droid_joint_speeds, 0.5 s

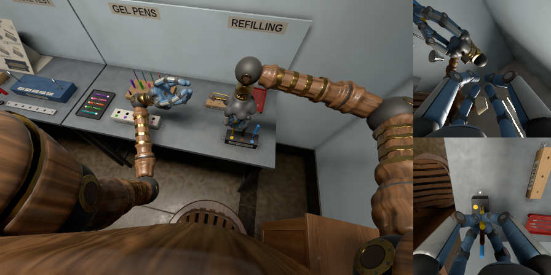R joints 31 74 -93 117 75 -95 131, 541 -19 141, -1 0 -100, 71 -71 -1, 6, tips 0 -12 178, 12 -1 178, 0 14 178, -13 0 178. L joints 25 9 -1 96 126 -102 -154, 559 202 292, 0 -86 50, 100 -1 -1, 22, tips 0 21 179, 21 0 179, 0 -21 179, -21 0 179. Torso joints 365. Camera 100 15 772, 47 10 -88, 22 -98 0

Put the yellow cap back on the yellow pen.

[0.00, -0.03, -0.03, -0.03, -0.04, 0.02, -0.02, 1.00, 0.000, 0.000, 0.000, 0.000, 0.000, 0.000, 0.000, 0.000, 0.000, 0.000, 0.002, 0.001, 0.00, 0.01, 0.00, -0.01, 0.00, 0.00, 0.00, 0.89, 0.000, 0.000, 0.000, 0.000, 0.000, 0.000, 0.000, 0.000, 0.000, 0.000, 0.000, 0.000, -0.002]
